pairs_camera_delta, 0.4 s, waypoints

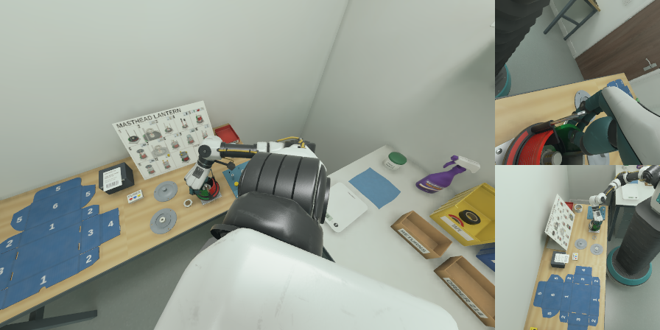R -212 110 726, -22 55 81, -47 67 -58, 0, tips 15 40 124, 23 54 125, 6 54 125, -10 42 56, -22 42 51. Base. Head -69 54. Camera 1553, 0 -59 -81

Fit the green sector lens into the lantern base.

position x=+2 y=+2 z=+8 thumb thumb_x=+2 thumb_y=+14 thumb_z=-5 index index_x=-1 index_y=-7 index_z=-3 middle middle_x=-1 middle_y=-7 middle_z=-3 ring ring_x=+0 ring_y=+0 ring_z=+1 little little_x=+1 little_y=+0 little_z=+0 | base forward=+0 left=+0 turn_left=+0.0 | head pan=+0.1 tilt=+0.0
